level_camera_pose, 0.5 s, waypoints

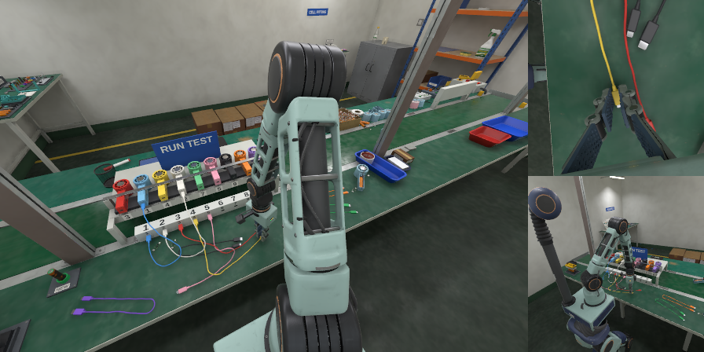R -9 694 419, 0 100 0, -74 0 67, 12. Base. Camera 716, 0 67 74, 100 0 0
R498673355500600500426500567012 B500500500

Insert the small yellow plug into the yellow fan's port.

R497670356500600500426500567001
